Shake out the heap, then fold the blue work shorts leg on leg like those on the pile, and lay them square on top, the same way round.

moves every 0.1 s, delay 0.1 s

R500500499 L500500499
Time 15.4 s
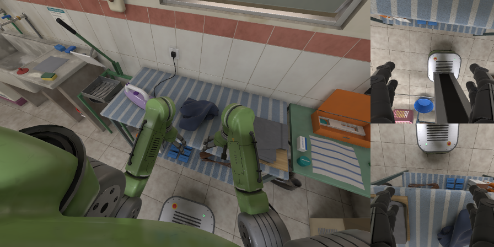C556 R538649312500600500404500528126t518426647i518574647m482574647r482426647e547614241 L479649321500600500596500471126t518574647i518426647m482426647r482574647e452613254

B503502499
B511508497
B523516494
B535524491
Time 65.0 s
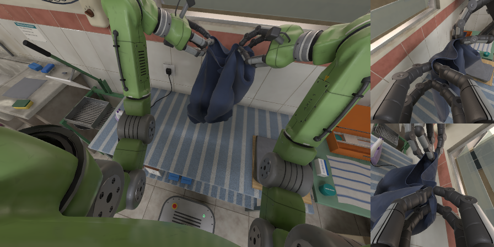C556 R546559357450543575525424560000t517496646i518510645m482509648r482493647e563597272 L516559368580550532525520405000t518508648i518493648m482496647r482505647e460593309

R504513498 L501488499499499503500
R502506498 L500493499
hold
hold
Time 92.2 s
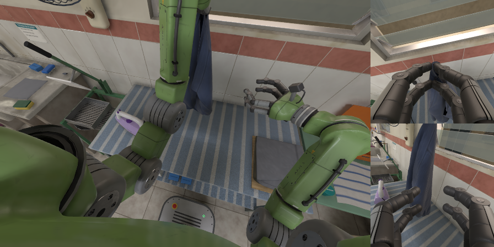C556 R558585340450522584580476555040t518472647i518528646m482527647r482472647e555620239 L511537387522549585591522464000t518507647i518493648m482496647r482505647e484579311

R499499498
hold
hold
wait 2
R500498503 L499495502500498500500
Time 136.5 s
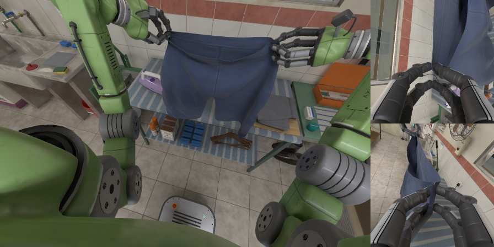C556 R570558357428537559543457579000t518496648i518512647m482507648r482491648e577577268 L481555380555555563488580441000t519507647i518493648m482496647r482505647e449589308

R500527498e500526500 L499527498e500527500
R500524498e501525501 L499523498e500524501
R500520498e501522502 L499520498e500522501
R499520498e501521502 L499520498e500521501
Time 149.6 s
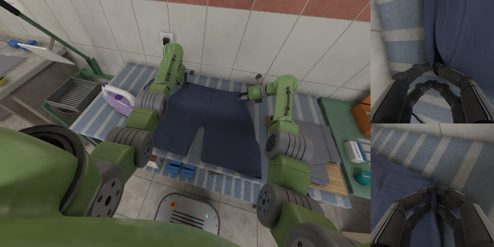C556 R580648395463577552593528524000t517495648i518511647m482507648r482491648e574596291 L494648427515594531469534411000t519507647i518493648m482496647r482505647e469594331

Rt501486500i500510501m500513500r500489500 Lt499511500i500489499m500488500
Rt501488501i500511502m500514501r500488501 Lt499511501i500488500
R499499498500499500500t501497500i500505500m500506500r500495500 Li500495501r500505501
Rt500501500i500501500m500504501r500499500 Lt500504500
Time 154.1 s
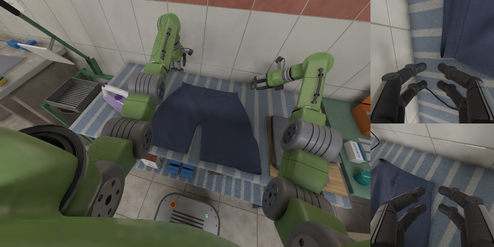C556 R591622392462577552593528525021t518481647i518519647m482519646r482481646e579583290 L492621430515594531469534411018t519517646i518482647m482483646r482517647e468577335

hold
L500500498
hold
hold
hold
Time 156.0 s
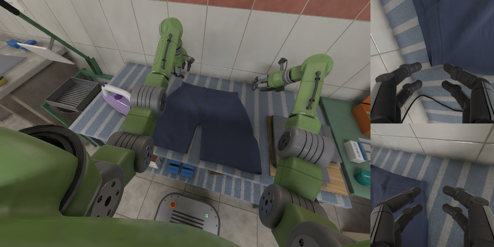C556 R595624390474579556596525509037t518473647i518527647m482527646r482474646e577589287 L496623417518595527442532425037t519527646i518473647m482474647r482526647e469585328

R508503495499511498500 L510505472499519504500
R508504495499510498500 L510505472499519503500
R508505495499510497500 L510505472499519503500
R508503496499510497500 L509505473499519504500
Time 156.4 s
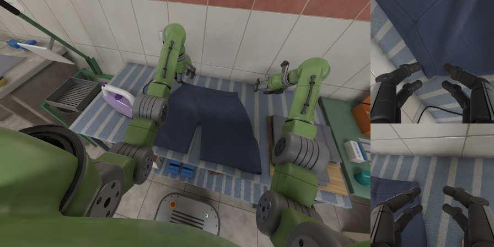C556 R599626388485581557597522493037t518473647i518527647m482527646r482473646e575591284 L500625406519596521423528443037t519527646i518473647m482474647r482526647e470590322

R507504495498511497500 L509505473499519504500
R507503495498511498500 L510505472499519504500
R508503496499511497500 L510505472499519504500
R508504496499510497500 L509505473499519504500
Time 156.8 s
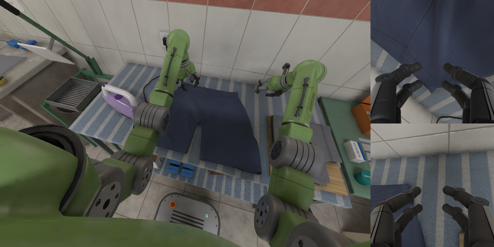C556 R603627387497583556596518478037t518473647i518527647m482527646r482473646e573593283 L504627395519597516409523466037t519527646i518473647m482474647r482526647e471594316

R508504495499510497500 L510505473499519504500
R508503496499510498500 L510505473499519503500
R508504496499511498500 L510505472499519503500
R508504496498511497500 L509505472500519504500
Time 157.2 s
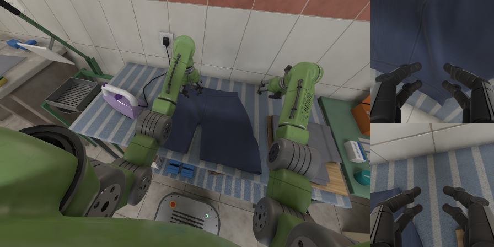C556 R607629385508583555592515464037t518473647i518527647m482527646r482473646e571595282 L508630384517598511402518492037t519527646i518473647m482474647r482526647e473597310

R507504495498511497500e498499502 L509505473500518504500e505509489
R508503495499510497500e497502502 L510505473499518504500e505505487
R508504495499510497500e497504502 L510505472499519504500e504501487
R508503496499510497500e498503502 L509504472499519504500e503497485
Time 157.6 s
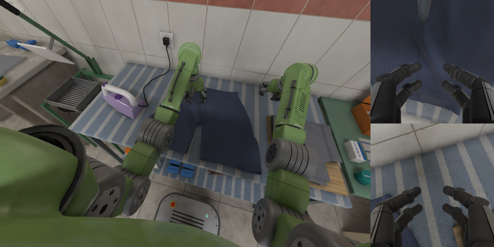C556 R611631384519584551586511450037t518473647i518527647m482527646r482473646e570595282 L512632373514599507402512518037t519527646i518473647m482474647r482526647e474600304

R507504496499511497500 L509505472499519504500
R507504496499511497500 L510505473499519504500
R508504496498511498500 L510506473499519504500
R508503496499510498500 L510505473499518503500
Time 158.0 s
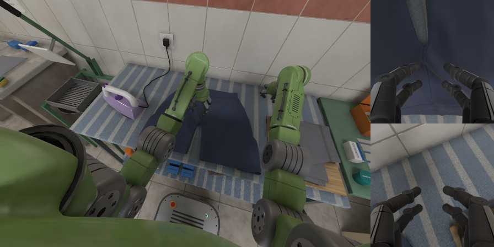C556 R614635382529584546578507438037t518473647i518527647m482527646r482473646e569598283 L516635361509600503410507544037t519527646i518473647m482474647r482526647e475602297

R508503496499510497500 L510505472499518503500
R508505495499510497500 L509505472500519504500
R508503496499511497500 L509505472500519504500
R507503496498511497500 L509505473499518504500
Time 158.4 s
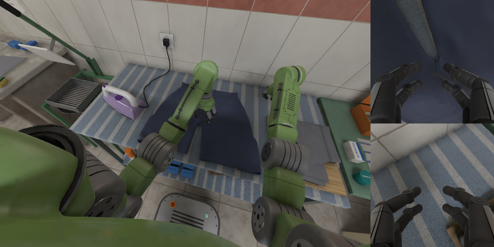C556 R618636381538584539568503427037t518473647i518527647m482527646r482473646e568597284 L520638350505600501425503566037t519527646i518473647m482474647r482526647e476603291

R506502497499509498500 L508504477499515503500
R504502498499506499500 L505503484499511502500
R502501498500503499500 L503501491500506501500
R500499499
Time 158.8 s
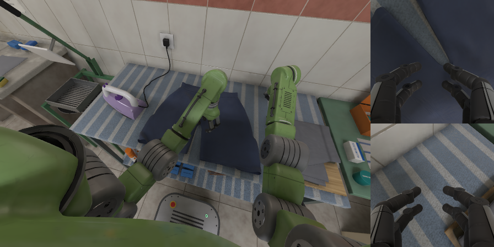C556 R621638380545583533559500419037t518473647i518527647m482527646r482473646e568596287 L523640341500600500441500580037t519527646i518473647m482474647r482526647e477604286

hold
hold
hold
hold
hold
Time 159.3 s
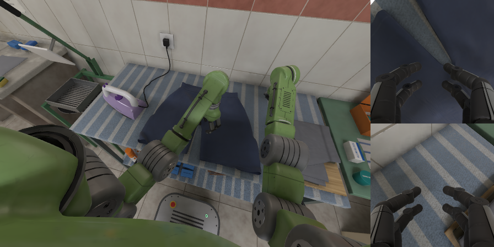C556 R622638380546583532558500419037t518473647i518527647m482527646r482473646e568596287 L524640341500600500442500582037t519527646i518473647m482474647r482526647e477604285

R499499499 L499499500
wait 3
R499497499 L499498499
R499492499 L499493499e499489500
R499484499e500491502 L499485499e499481500
R499476499e501478502 L499476499e500475501
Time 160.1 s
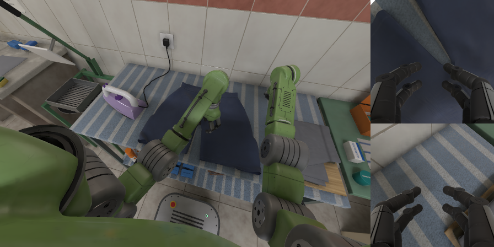C556 R622638380546583532558500419037t518473647i518527647m482527646r482473646e568596287 L524640341500600500442500581037t519527646i518473647m482474647r482526647e477604285

R499472499e501473502 L499472499e501474502
R499468499e501469502 L499469500e501471502
R499474499e501474502 L499474499e501475502
R499476499e501475502 L499476499e500477501
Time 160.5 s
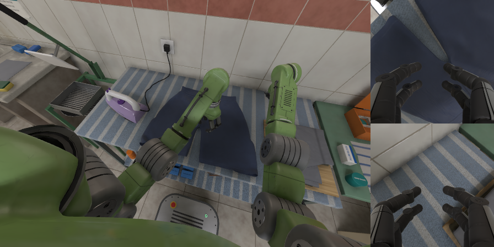C556 R622636380546583532558500419037t518473647i518527647m482527646r482473646e568595287 L524638341500600500442500581037t519527646i518473647m482474647r482526647e477601285

R499476499e501476502 L499476499e501477501
R499475499e501476502 L499476499e501476501
R499476499e501476502 L499476499e501477502
R499479499e501477502 L499480499e501480501
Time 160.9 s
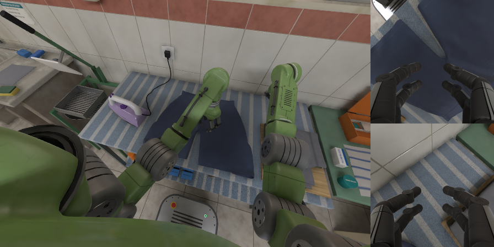C556 R621636380546583532558500419037t518473647i518527647m482527646r482473646e568595287 L524637341500600500442500581037t519527646i518473647m482474647r482526647e477601285

R499485499e501481501 L500486499e500485501
Le500492500
L499498499
hold
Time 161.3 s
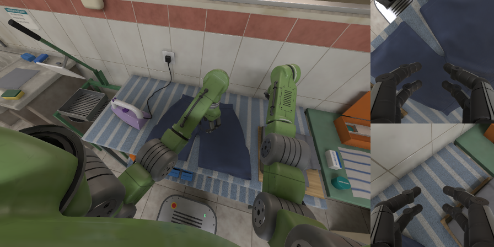C556 R621637380546583532558500419037t518473647i518527647m482527646r482473646e568595287 L524639341500600500442500581037t519527646i518473647m482474647r482526647e477602285

hold
hold
B500500501
B500500508
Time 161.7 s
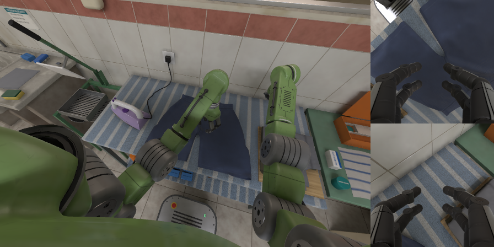C556 R621637380546583532558500419037t518473647i518527647m482527646r482473646e568595287 L524639341500600500442500581037t519527646i518473647m482474647r482526647e477602285

B500501519
B500502533
B500502546
B500503558
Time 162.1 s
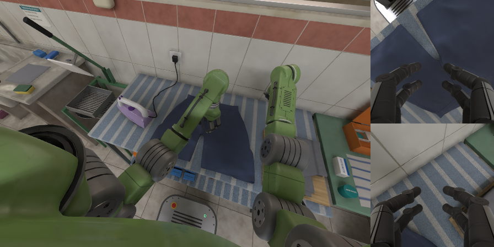C556 R621637380545583532558500419037t518473647i518527647m482527646r482473646e568595286 L523639341499600500442500581037t519527646i518473647m482474647r482526647e477602286

R498498499 B500503567
B499504573
B499504578
B499504580
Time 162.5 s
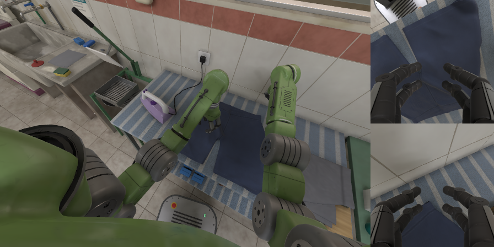C556 R621637380545583532558500419037t518473647i518527647m482527646r482473646e570595284 L524639341500600500442500581037t519527646i518473647m482474647r482526647e478602285

B500503580
B500503577
B500504572
B500504565
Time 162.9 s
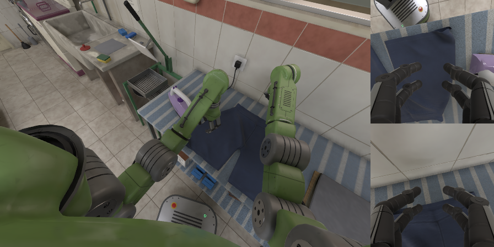C556 R622637380546583532558500419037t518473647i518527647m482527646r482473646e570595285 L524639341500600500442500581037t519527646i518473647m482474647r482526647e479602285

B500503556
B499502545
L500499498500500500500 B499501532
B500501518
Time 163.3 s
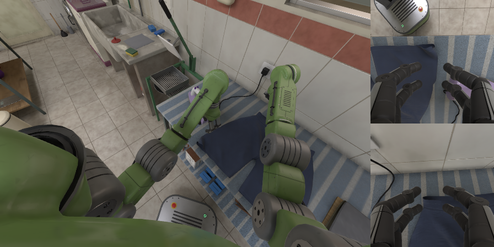C556 R622637380546583532558499419037t518473647i518527647m482527646r482473646e569595286 L524639341500600500442500581037t519527646i518473647m482474647r482526647e478602285

hold
hold
hold
hold
